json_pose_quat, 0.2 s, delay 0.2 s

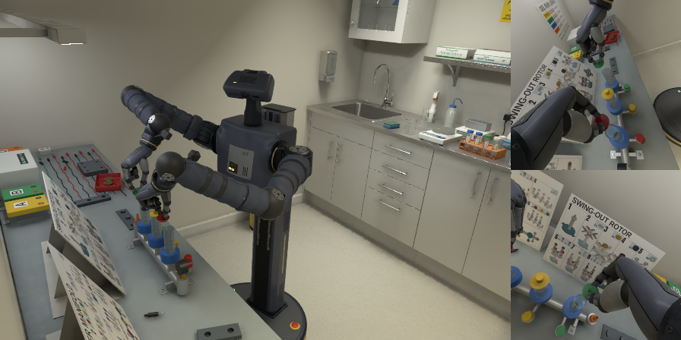R 516 -96 233, 6 19 -98, 96 -29 0, 2, tips 15 36 124, 15 61 125, 6 45 64, -10 42 58, -22 41 52. L 573 95 234, -21 -1 -98, -5 100 1, 2, tips 15 -35 125, 16 -59 126, 7 -45 65, -10 -42 57, -22 -41 52. Base. Camera 1217 929 793, -73 -57 -38, -63 78 4
{"right": {"position": [0.516, -0.096, 0.233], "rotation": [0.061, -0.799, -0.593, -0.082], "gripper": 0.002, "thumb": [0.015, 0.036, 0.124], "index": [0.015, 0.061, 0.125], "middle": [0.006, 0.045, 0.064], "ring": [-0.010, 0.042, 0.058], "little": [-0.022, 0.041, 0.052]}, "left": {"position": [0.573, 0.095, 0.234], "rotation": [0.105, 0.028, -0.994, 0.000], "gripper": 0.002, "thumb": [0.015, -0.035, 0.125], "index": [0.016, -0.059, 0.126], "middle": [0.007, -0.045, 0.065], "ring": [-0.010, -0.042, 0.057], "little": [-0.022, -0.041, 0.052]}, "base": [0.000, 0.000, 0.000]}

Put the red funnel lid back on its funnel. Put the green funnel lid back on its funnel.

{"right": {"position": [0.509, -0.089, 0.227], "rotation": [0.061, -0.799, -0.592, -0.083], "gripper": 0.000, "thumb": [0.015, 0.044, 0.122], "index": [0.017, 0.053, 0.123], "ring": [-0.010, 0.041, 0.058], "little": [-0.021, 0.041, 0.052]}, "left": {"position": [0.568, 0.103, 0.228], "gripper": 0.000, "thumb": [0.016, -0.043, 0.122], "index": [0.017, -0.052, 0.123], "middle": [0.007, -0.045, 0.064], "ring": [-0.011, -0.042, 0.058], "little": [-0.021, -0.041, 0.052]}}
